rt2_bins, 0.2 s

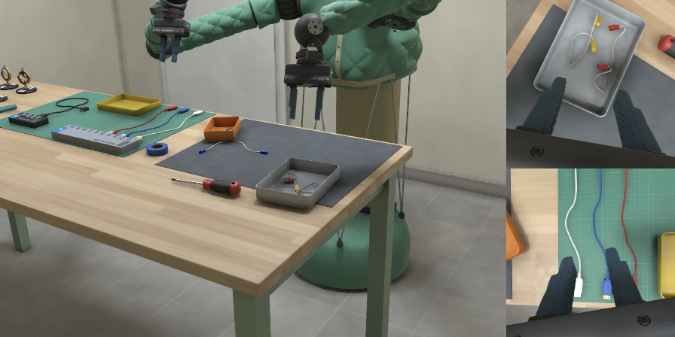R 783 -201 203, 40 14 -91, 32 -95 -1, 32. L 921 433 166, 42 19 -89, 42 -91 1, 50. Camera 2105 1287 644, -69 -60 -39, -64 77 -4

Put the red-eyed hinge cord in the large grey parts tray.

1 128 128 128 128 128 128 182 128 128 128 128 128 128 139
